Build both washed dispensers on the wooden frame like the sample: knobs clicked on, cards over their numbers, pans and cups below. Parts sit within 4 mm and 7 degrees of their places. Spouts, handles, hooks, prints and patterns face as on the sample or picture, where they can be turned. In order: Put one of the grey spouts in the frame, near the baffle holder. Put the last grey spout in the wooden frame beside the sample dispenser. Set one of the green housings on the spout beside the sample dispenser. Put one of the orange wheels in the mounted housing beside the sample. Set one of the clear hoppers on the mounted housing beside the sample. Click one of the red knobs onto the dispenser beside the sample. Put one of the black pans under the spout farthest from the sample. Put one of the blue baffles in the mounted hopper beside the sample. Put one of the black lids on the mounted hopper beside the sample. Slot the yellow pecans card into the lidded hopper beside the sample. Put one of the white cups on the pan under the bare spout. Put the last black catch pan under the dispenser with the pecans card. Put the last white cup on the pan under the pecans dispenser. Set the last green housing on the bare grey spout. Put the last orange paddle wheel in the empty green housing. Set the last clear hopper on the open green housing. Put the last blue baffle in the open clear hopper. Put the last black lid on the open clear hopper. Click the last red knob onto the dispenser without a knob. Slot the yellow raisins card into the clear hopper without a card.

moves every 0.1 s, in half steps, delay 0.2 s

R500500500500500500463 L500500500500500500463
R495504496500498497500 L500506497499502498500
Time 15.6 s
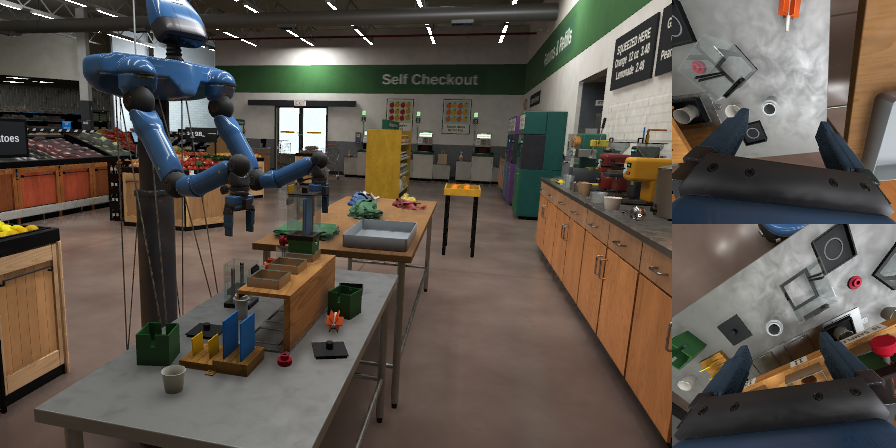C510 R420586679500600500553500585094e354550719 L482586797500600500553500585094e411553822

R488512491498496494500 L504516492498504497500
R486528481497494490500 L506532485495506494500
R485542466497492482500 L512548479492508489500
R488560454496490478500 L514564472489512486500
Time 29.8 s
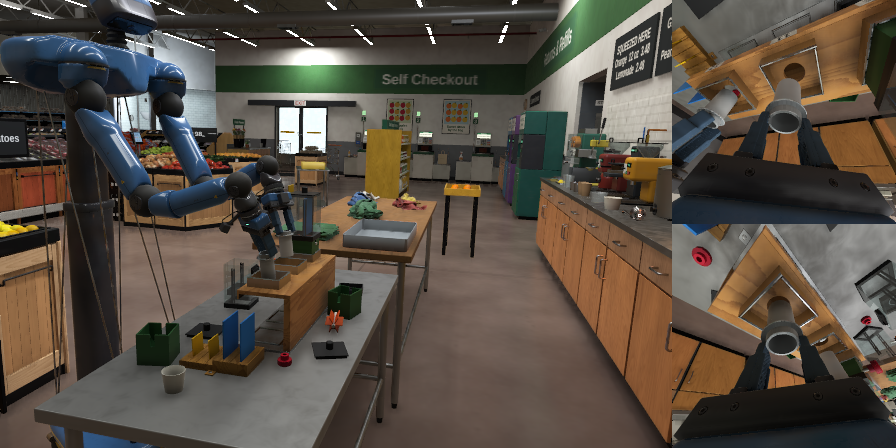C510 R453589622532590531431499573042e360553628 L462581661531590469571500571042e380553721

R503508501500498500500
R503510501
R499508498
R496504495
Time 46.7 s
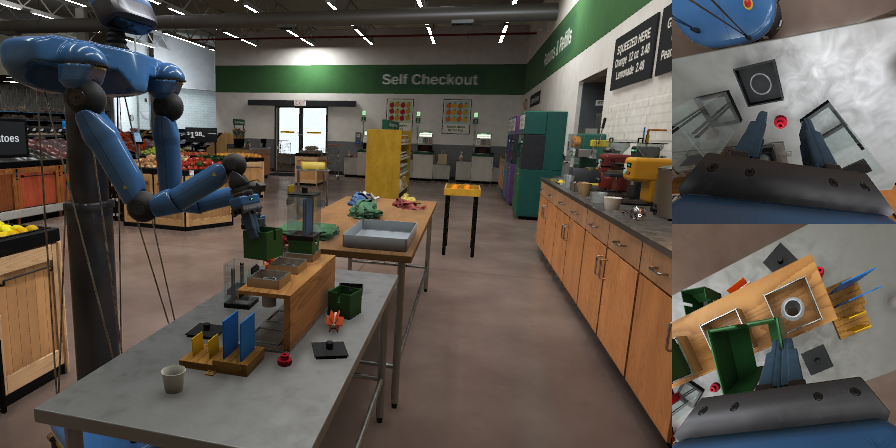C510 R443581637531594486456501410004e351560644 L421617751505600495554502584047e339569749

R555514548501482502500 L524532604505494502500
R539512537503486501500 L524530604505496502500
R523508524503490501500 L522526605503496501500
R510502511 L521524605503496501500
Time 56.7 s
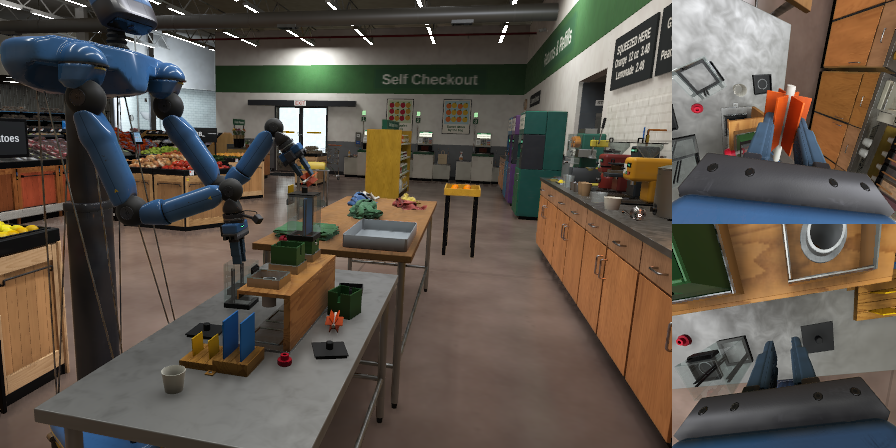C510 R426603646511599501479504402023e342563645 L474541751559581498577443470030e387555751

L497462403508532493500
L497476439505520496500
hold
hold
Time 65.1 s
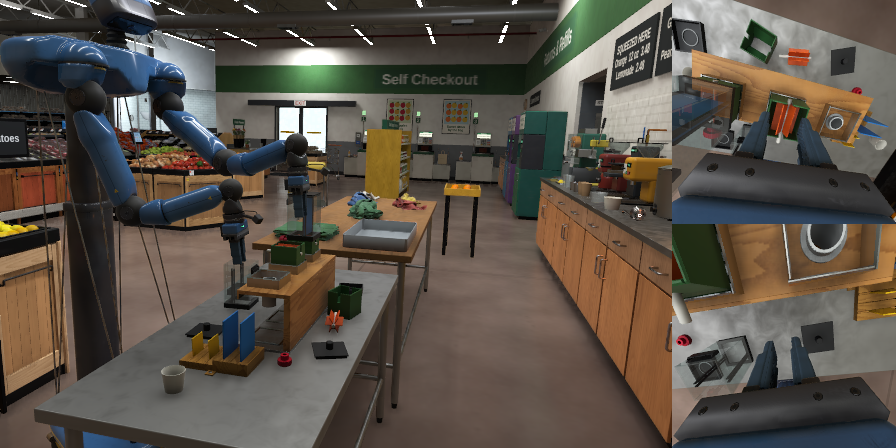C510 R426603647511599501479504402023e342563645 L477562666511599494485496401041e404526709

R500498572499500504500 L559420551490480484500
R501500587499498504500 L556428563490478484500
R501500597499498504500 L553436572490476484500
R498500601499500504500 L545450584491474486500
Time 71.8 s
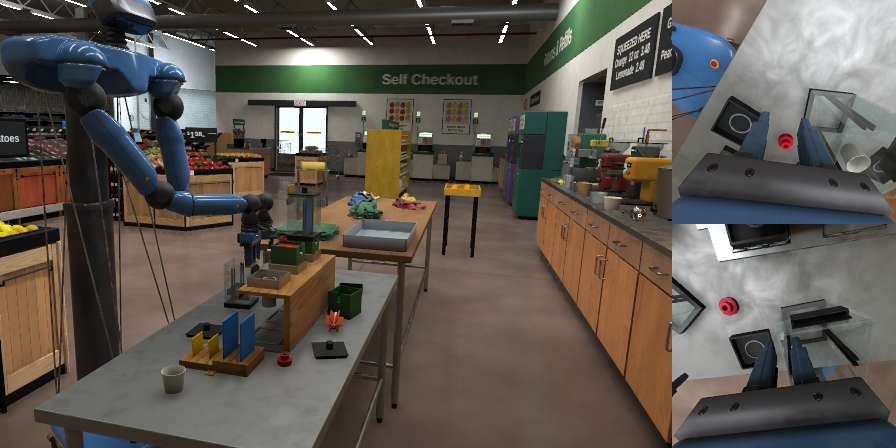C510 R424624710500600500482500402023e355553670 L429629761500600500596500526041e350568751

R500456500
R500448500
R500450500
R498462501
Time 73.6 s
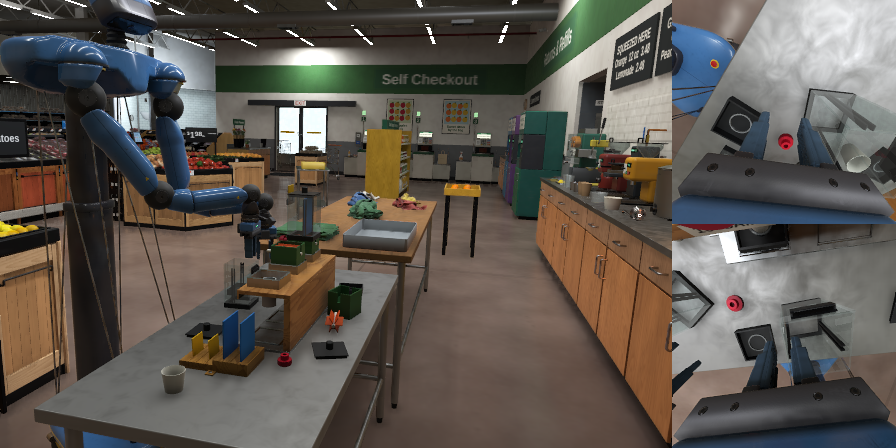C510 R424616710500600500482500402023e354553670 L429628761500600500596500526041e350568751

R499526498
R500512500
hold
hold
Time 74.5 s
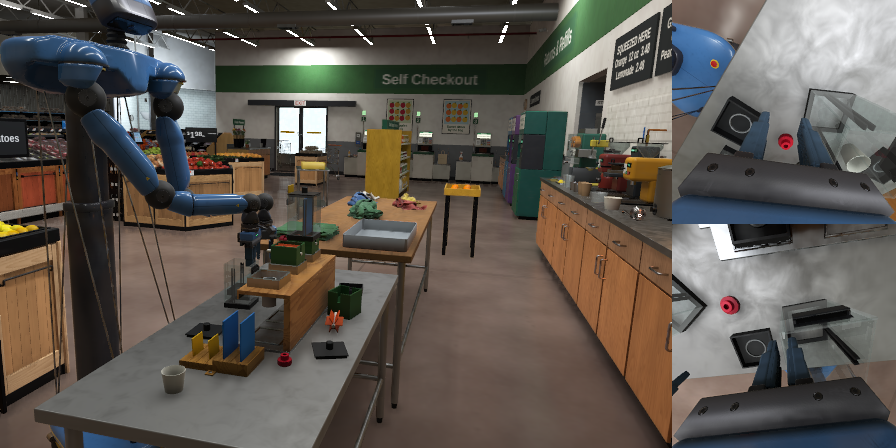C510 R423623710500600500482500402007e355553670 L429629761500600500596500526041e350568751

hold
hold
hold
R499486498 L497498486500502500500
R499470498 L498494471500504500500
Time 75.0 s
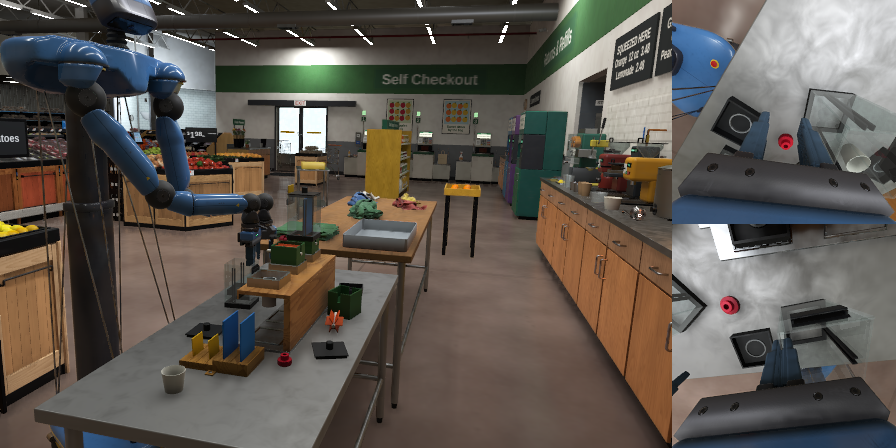C510 R424623710500600500482500402002e355553671 L429629761500600500596500526041e350568751

R499458492 L497490450498506501500
R498458482 L496490436497506499500
R494478460 L498490424497504497500
R487500441 L505490420495500493500
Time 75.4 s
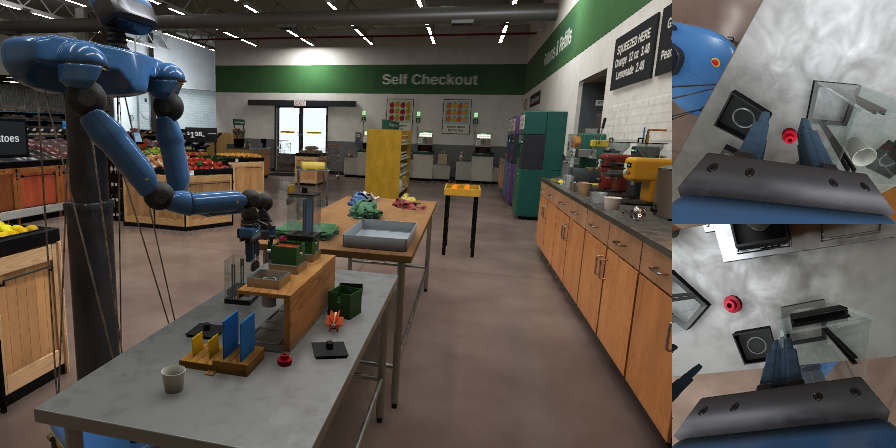C510 R423617709500600501482501402002e353555669 L429627753500600499597500523041e348568749

R481512428 L518500432494496494500
R479514425 L529510451494492494500
R481514441 L540522471497492497500
R487508462 L546536486501494502500
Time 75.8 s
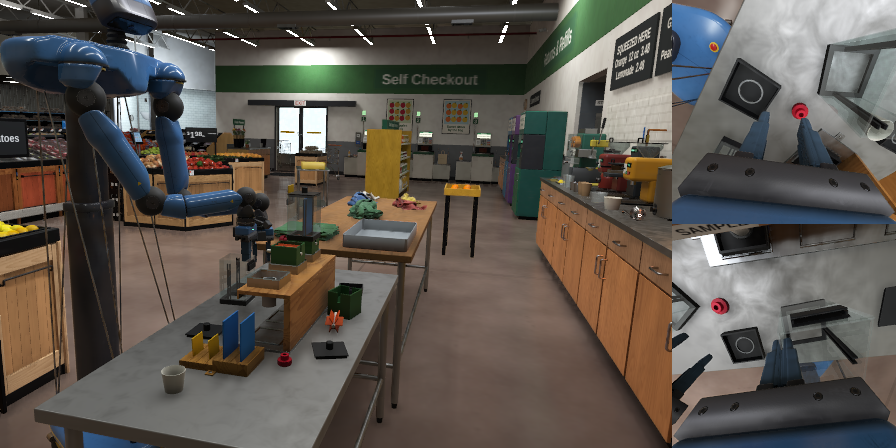C510 R420617696500600501482501402002e346560661 L431627737504600496597497524041e350568748

R493502481 L544546497505496507500
R498500494 L535552502507500508500
L520544503506502506500
L505530502
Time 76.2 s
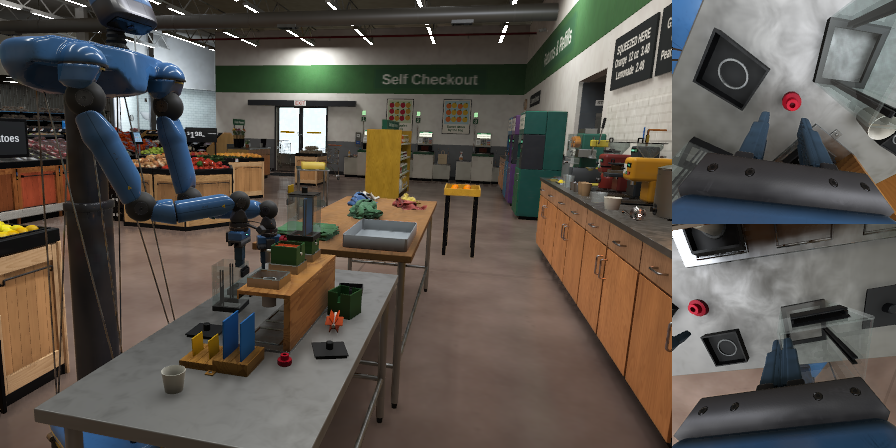C510 R418619688500600501482501402002e344562658 L439634734503600497596498528041e359566746

L498516501
L498504501
R498498501498500501500
R500498500
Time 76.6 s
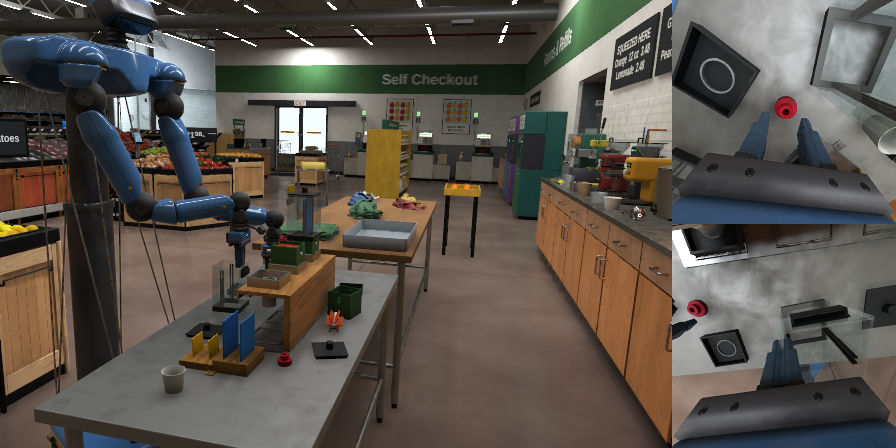C510 R418619688500600501482501402002e344562658 L442641735500600500596500527041e365565745

hold
hold
hold
hold
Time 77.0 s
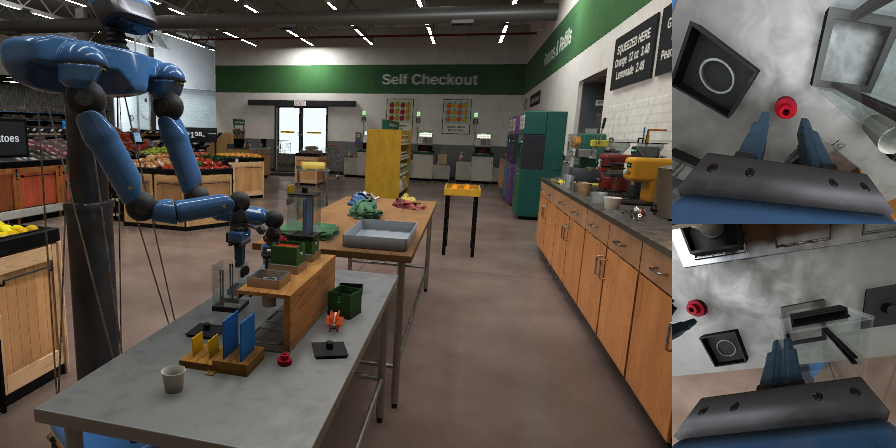C510 R418619688500600500482500402002e344562658 L442641735500600500596500527041e365565745

hold
L499512503
L497528503501500502500
L499540503
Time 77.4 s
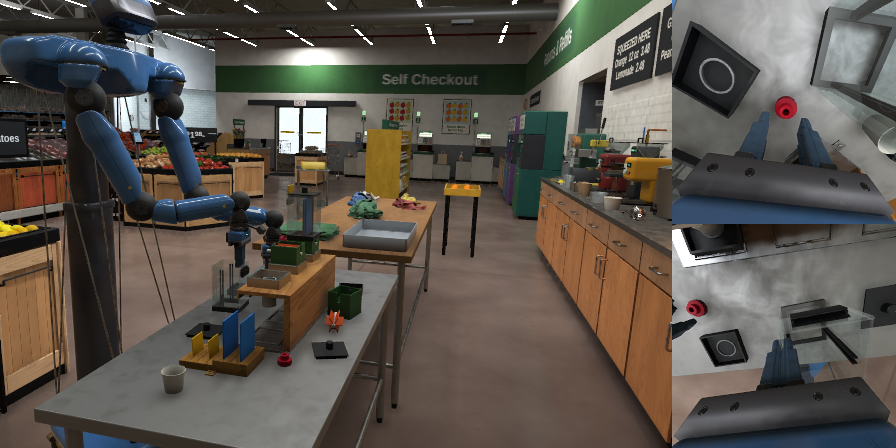C510 R418619688500600500482500402002e344562658 L442642735500600500596500527041e365565745

L500544500
L498536501
L498524501
L500510500
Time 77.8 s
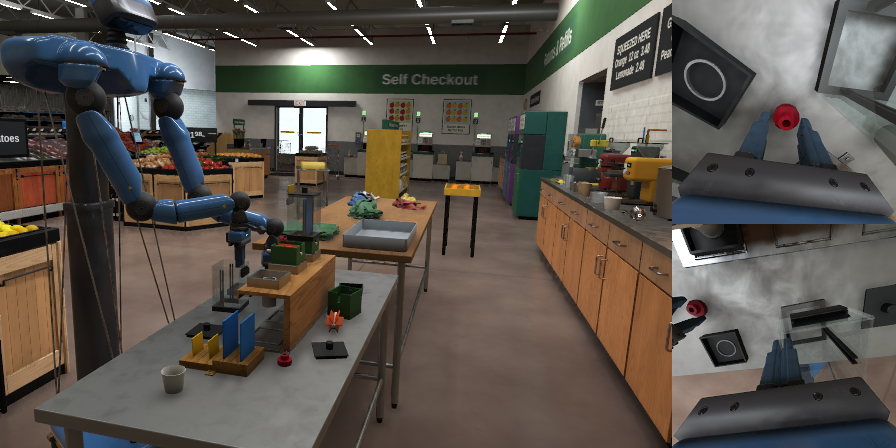C510 R418619688500600500482500402002e344562658 L442650735499600501596501527041e368564745

hold
hold
L498500501500500500460
hold
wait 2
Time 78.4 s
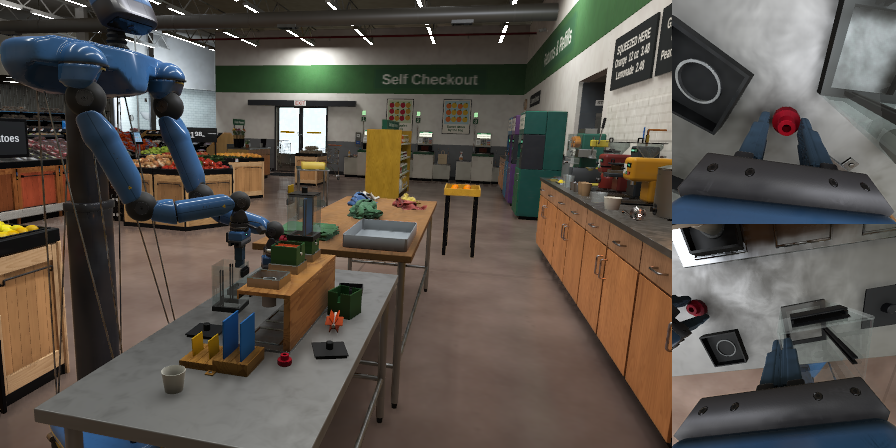C510 R418619688500600500482500402002e344562658 L442653735499600501596501527041e369563745

hold
hold
hold
hold
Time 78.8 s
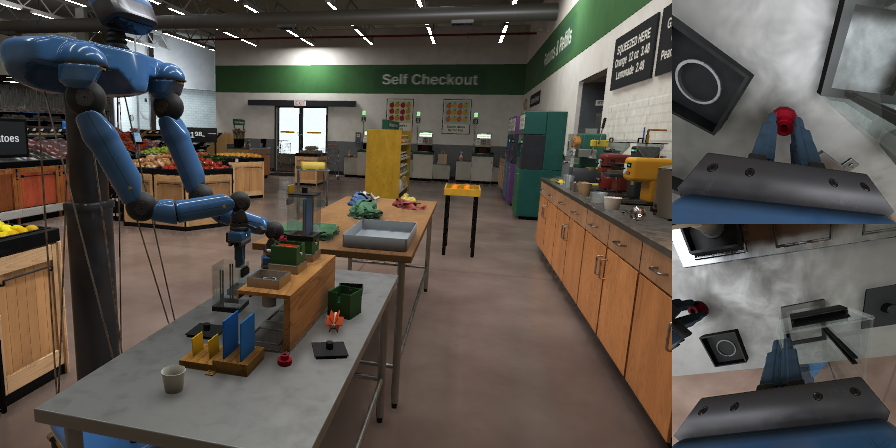C510 R418619688500600500482500402002e344562658 L442653735499600501596501527022e369563745

R497492492502506499500 L500484500
R497486484504514499500 L497466499
R495476474507522495500 L488460491500502500500
R494468466509528495500 L478460485501506502500
R494464460509532495500 L464468481501510504500
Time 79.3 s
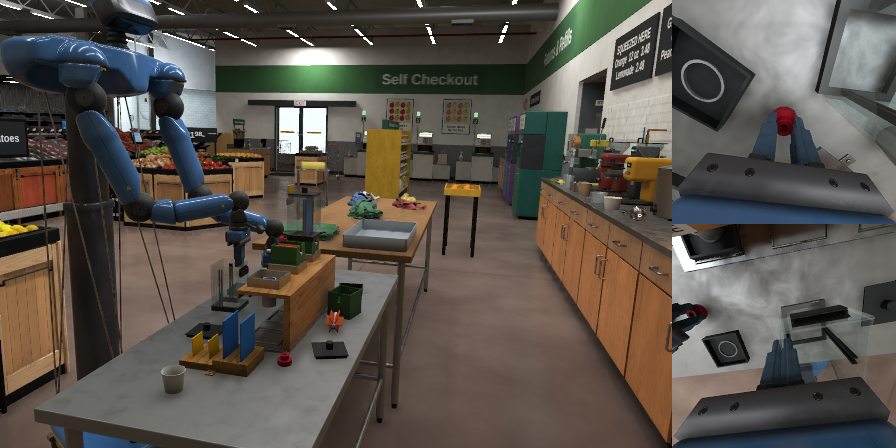C510 R418617686501600503475503403002e341563656 L441648735499600501596501527022e366565745

R496460459509534495500 L459474485503512503500
R498456458510536492500 L473470501506508500500
R499454456510536492500 L488464519509502495500
R499454456511536494500 L492466532506498494500
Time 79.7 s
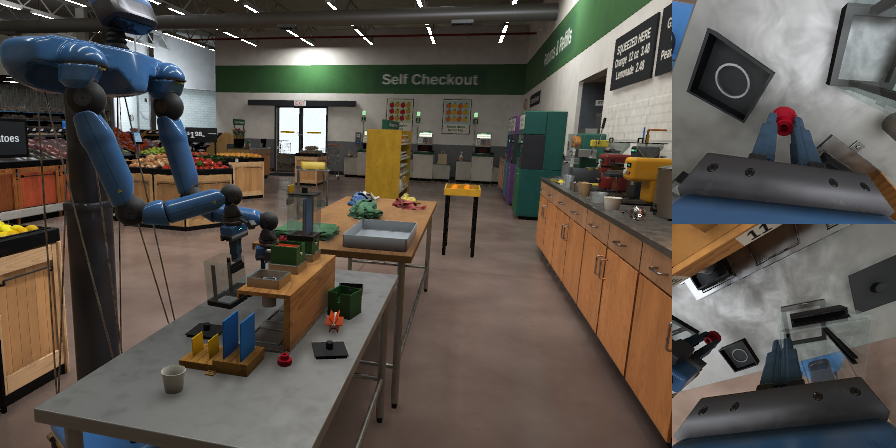C510 R417610679506599509455511411002e337565652 L435642732498600502598502521022e359566745

R501454455511536494500 L486470539504494492500
R502454453508536493500 L469484532497492497500
R502452453508534493500 L454500519492490503500
R504450452508534493500 L454506508491492505500
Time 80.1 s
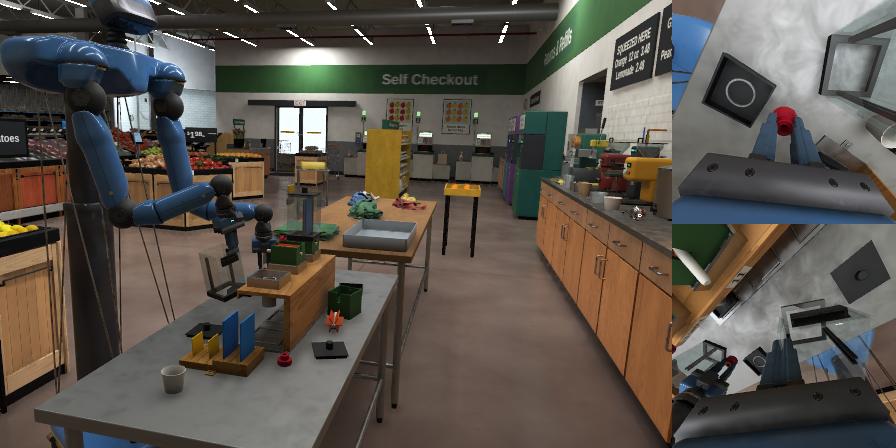C510 R417600669515598514434521428002e332566648 L432635738502600506597496522022e352568747

R506452451508536493500 L465508502493496505500
R506454451508536493500 L481506500
R508454450510536492500 L494502500
R510454450510536492500
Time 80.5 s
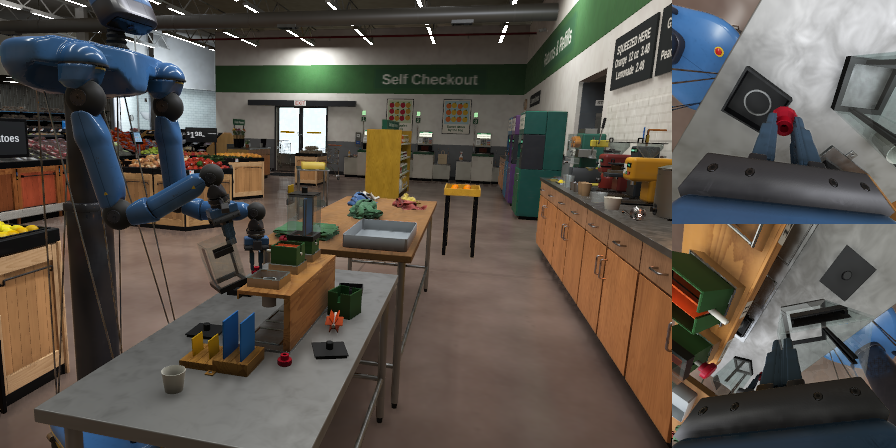C510 R418589658525596515418529450002e331567646 L423635741500600501596500527022e344569748

R509454448508536493500
R509456448508536493500
R511456447509536495500
R512456445509536495500
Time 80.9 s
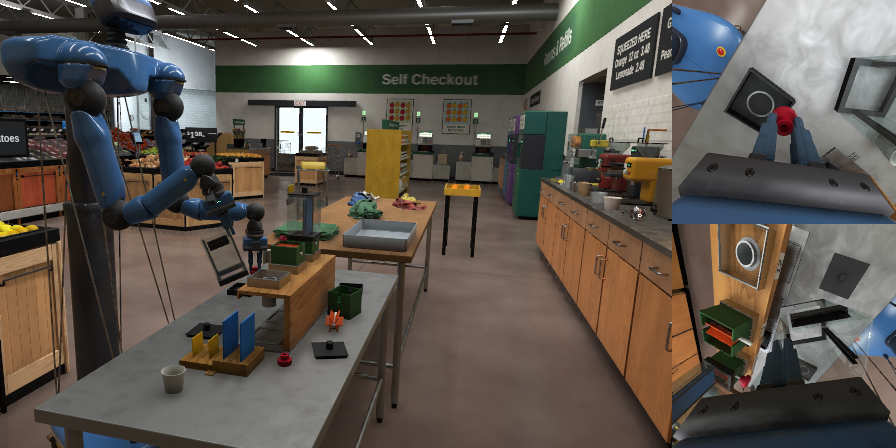C510 R420580647535593514410537477002e331567643 L422636741499600500596501527022e344569748

R514458444508536493500
R514460444511538494500
R516460443511538494500
R518462443509536495500
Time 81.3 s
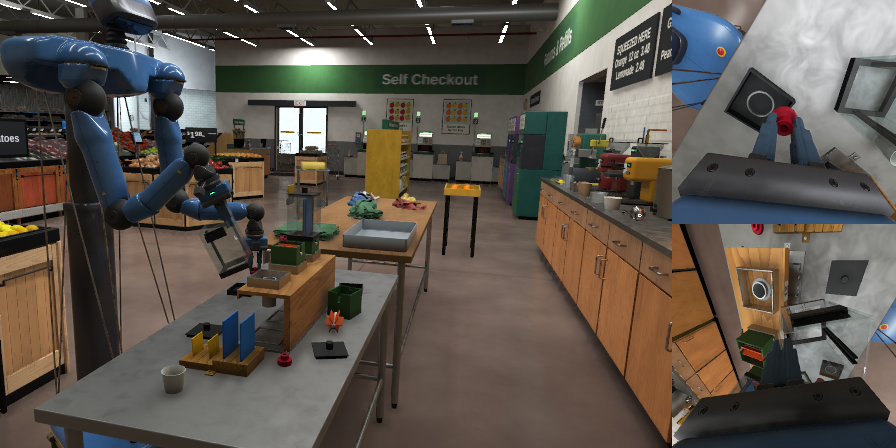C510 R422571635542590509409542505002e334566641 L422636741499600500596501527022e344569748

R517464447509532495500
R509478467506520498500
R502492489502508499500
hold
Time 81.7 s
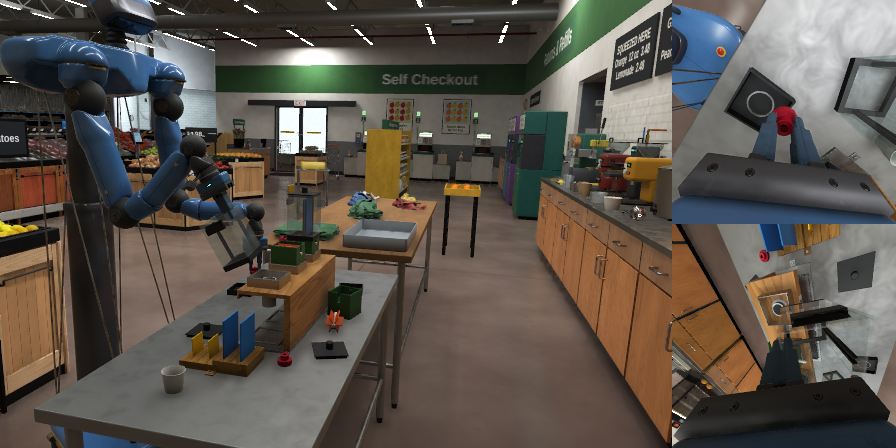C510 R426563623548588504416544532002e340564636 L422636741499600501596501527022e344569748

hold
hold
hold
hold
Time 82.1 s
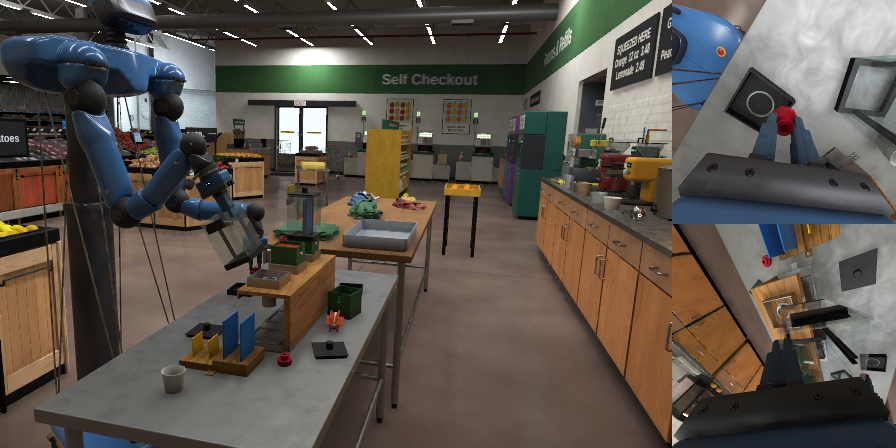C510 R427562621548588503418544535002e341563636 L422636741499600501596501527022e344569748

R500500500502500499500
hold
hold
hold
R508482476506514498500
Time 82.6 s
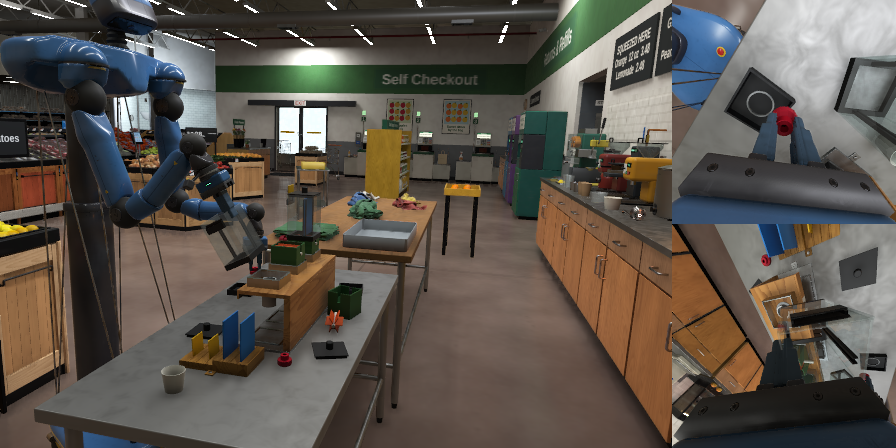C510 R427562621548588503418544535002e341563636 L422636740499600501596501527022e344569748

R519468451509530497500
R525464440511536496500
R525468440511538496500
R527468439512536498500
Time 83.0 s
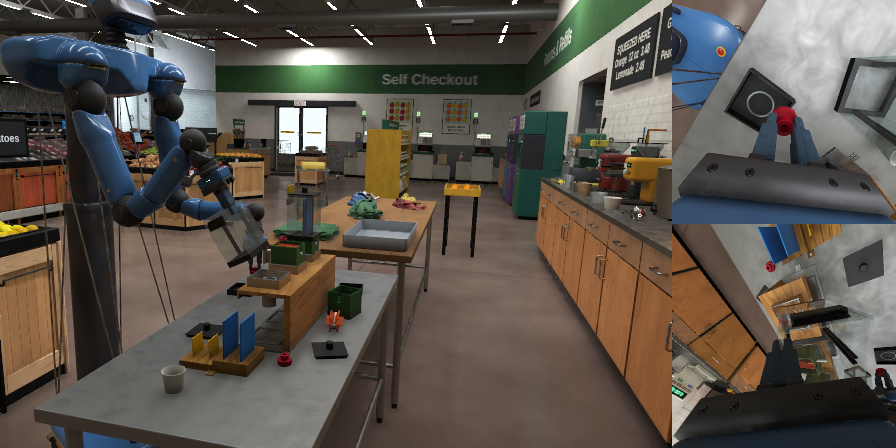C510 R430557613550586499426543552002e346561632 L422636741499600500596501527022e344569748

R528466441515536499500
R531466444515536499500
R534470446513536500500
R536472447513536502500
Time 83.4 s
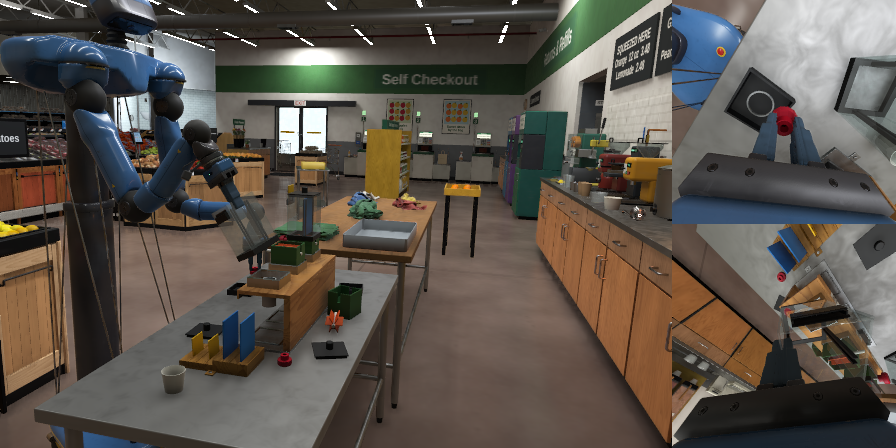C510 R437550599550586494444537574002e355555626 L422636740499600501596501527022e344569748

R538472450516534503500
R541472455516534503500
R543474461517534505500
R544476469515534507500
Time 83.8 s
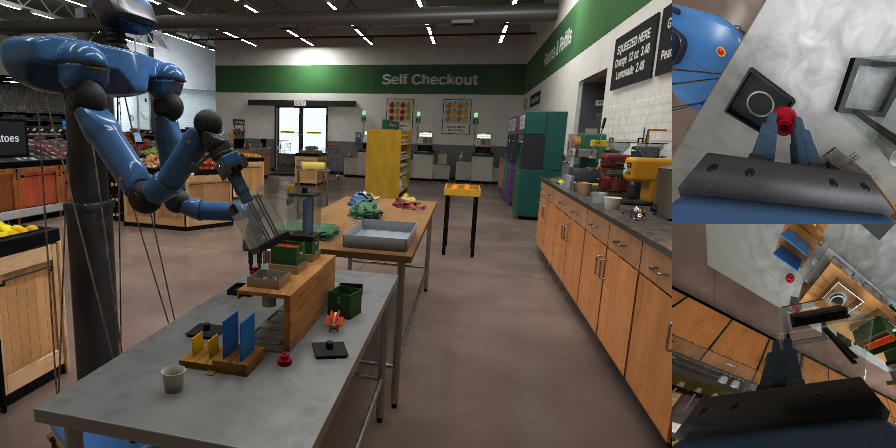C510 R445545588546589491466527590002e365546619 L422636740499600501596501527022e344569748

R546478475515532507500
R548482485516532509500
R549484493517532513500
R547486507516530515500
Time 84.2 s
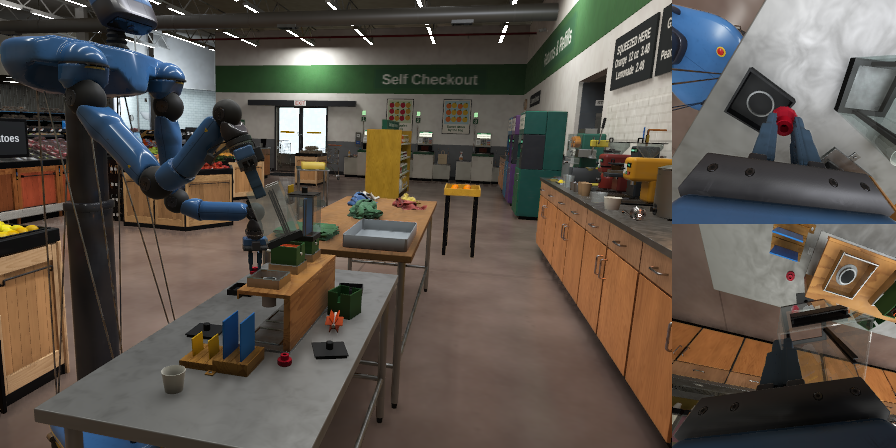C510 R455541583538592491486515598002e373537615 L422636740499600501596501527022e344569748

R545490520515528518500
R543494536514526521500
R536496547512524521500
R526500554510522522500
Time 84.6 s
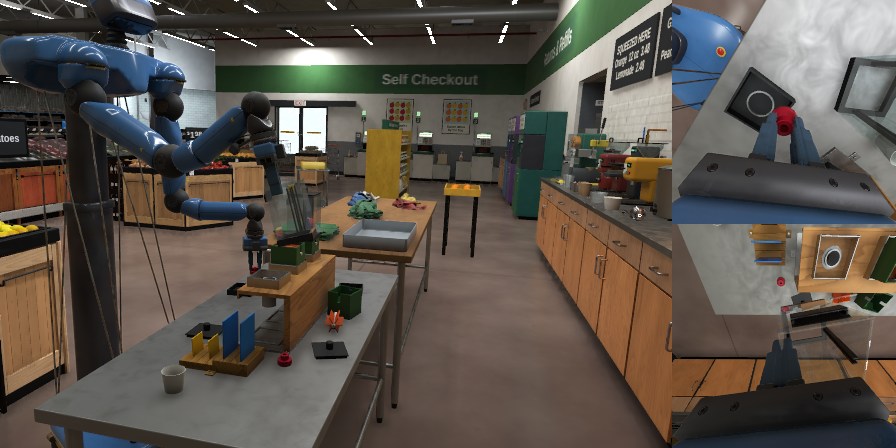C510 R465540585523597495508504600002e384522614 L422636740499600501596501527022e344569748

R518502557507518521500
R510500547506514517500
R503500533504508511500
R499498515
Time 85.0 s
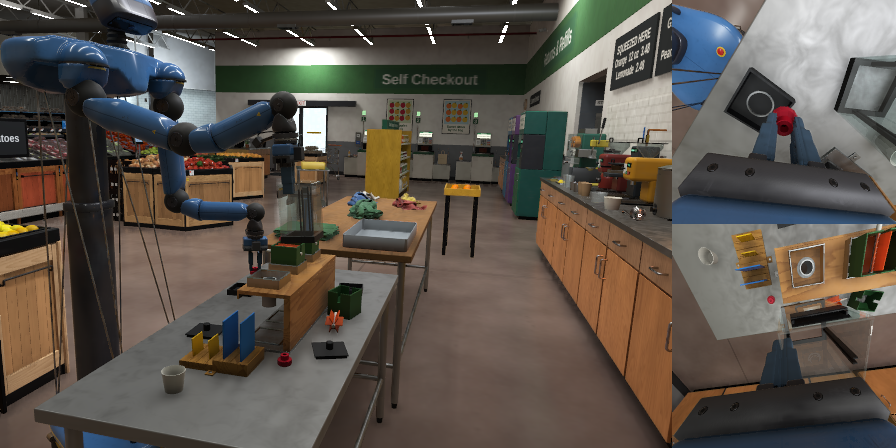C510 R471540596506600498523500597002e393506619 L423636741499600501596501527022e344569748

hold
hold
R498498501
hold
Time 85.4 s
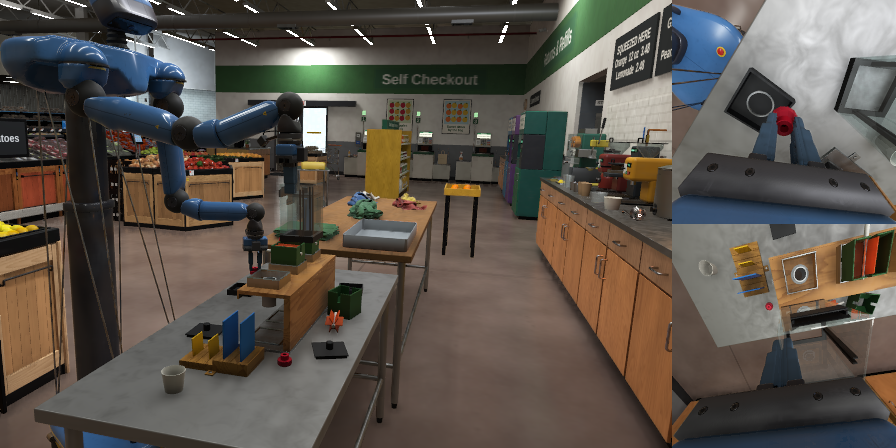C510 R471541599502600499525500597002e395502621 L422636741499600501596501527022e344569748

hold
B497504500
B493512501
B488521501
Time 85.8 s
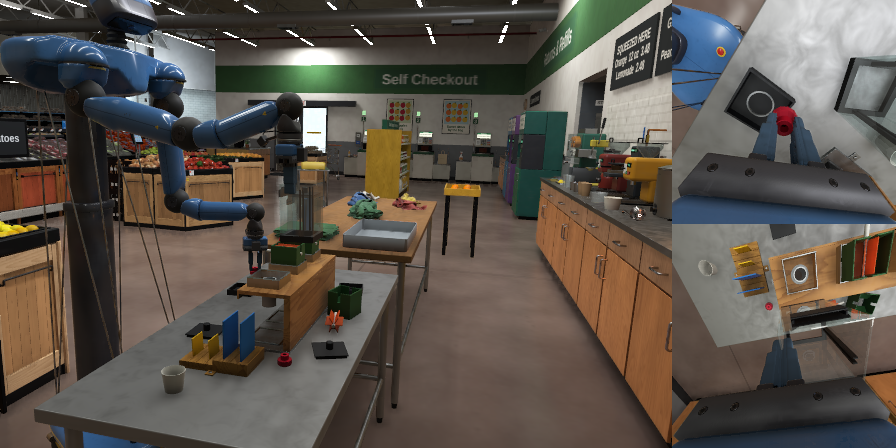C510 R471541599502600499525500597002e395502621 L422636741499600501596501527022e344569748

B483529501
B479535501
B477539502
R498494505 B475541502
